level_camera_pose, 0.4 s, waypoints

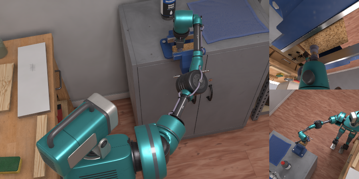R 135 1076 1005, 0 100 0, 99 0 -15, 0. Camera 2069, -5 80 59, 100 6 0
R534769501500600500599500485000

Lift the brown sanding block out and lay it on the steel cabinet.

R532748502504598517599499485000
